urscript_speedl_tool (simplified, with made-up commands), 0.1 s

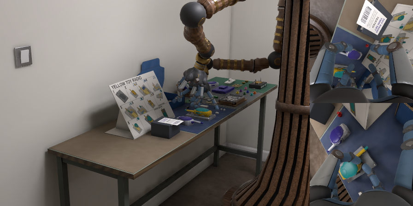R 224 732 2387, -30 83 -46, 43 55 72, 13, tips 0 -16 164, 140 0 162, 0 16 163, -144 0 159. L 164 615 2157, -34 94 9, -72 -20 -67, 80, tips 0 50 179, 50 0 179, 0 -50 179, -50 0 179. Base. Camera 783, 0 28 96, 100 1 0

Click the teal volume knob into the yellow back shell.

right: speedl(in_tool([-0.001, -0.031, -0.144, -0.13, -0.01, 0.02]), a=5)
right: rq_move(238)
right: set_thumb([0.000, 0.000, 0.000])
right: set_index([0.015, 0.000, -0.013])
right: set_middle([0.000, 0.000, 0.000])
right: set_ring([-0.027, 0.000, -0.019])
left: speedl(in_tool([0.000, 0.000, 0.000, 0.00, 0.00, 0.00]), a=5)
left: rq_move(151)
left: set_thumb([0.000, 0.000, 0.000])
left: set_index([0.000, 0.000, 0.000])
left: set_middle([0.000, 0.000, 0.000])
left: set_ring([0.000, 0.000, 0.000])
set_base([0.000, 0.000, 0.00])
